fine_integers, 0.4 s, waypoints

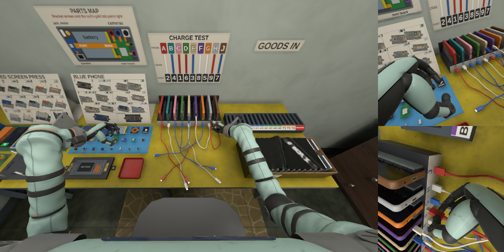R 548 -119 892, 62 79 -1, 14 -12 -98, 2, tips 16 28 90, 15 48 92, 6 37 53. L 377 285 1013, 3 -57 -82, -100 -4 0, 14, tips 14 -21 91, 14 -58 91, 6 -37 62. Base. Head 0 49. Camera 98 1 1442, 62 0 -79, 0 -100 0
54764,-11920,89173,-15764,3824,-6601,249,1605,2755,9049,1534,4791,9154,570,3736,5274,37747,28519,101269,19177,-18388,6076,1395,1402,-2080,9058,1414,-5784,9144,555,-3686,6186,0,0,0,-29,8501

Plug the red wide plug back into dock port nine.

56768,-11944,88647,-15501,4167,-6907,0,1600,3607,8611,1734,3890,8605,570,3836,5174,37747,28506,101228,19171,-18377,6074,1455,1405,-2072,9059,1412,-5790,9139,556,-3697,6184,4,10,1,-23,8498
